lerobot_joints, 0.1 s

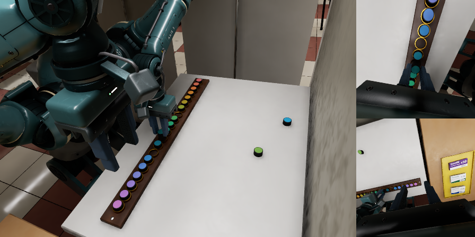R joints 154 48 -125 87 -51 109 -148, 400 -311 280, 0 0 -100, 0 -100 0, 44. L joints 131 4 -109 113 126 -63 3, 288 -46 52, 0 0 -100, -100 0 0, 22. Torso joints 248. Base. Camera 607 -492 532, -38 67 -63, 91 40 -12
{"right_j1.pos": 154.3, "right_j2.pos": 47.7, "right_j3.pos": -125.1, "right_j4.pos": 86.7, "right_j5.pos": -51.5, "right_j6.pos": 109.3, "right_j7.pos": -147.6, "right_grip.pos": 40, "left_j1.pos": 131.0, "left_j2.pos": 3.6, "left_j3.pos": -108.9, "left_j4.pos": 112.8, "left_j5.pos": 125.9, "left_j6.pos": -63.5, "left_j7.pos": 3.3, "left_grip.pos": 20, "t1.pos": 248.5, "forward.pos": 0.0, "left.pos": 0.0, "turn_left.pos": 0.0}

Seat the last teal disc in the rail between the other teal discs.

{"right_j1.pos": 154.3, "right_j2.pos": 47.7, "right_j3.pos": -125.1, "right_j4.pos": 86.7, "right_j5.pos": -51.5, "right_j6.pos": 109.3, "right_j7.pos": -147.6, "right_grip.pos": 40, "left_j1.pos": 130.7, "left_j2.pos": 3.4, "left_j3.pos": -109.2, "left_j4.pos": 112.9, "left_j5.pos": 125.5, "left_j6.pos": -63.1, "left_j7.pos": 3.6, "left_grip.pos": 14, "t1.pos": 248.4, "forward.pos": -0.2, "left.pos": 0.1, "turn_left.pos": 0.0}
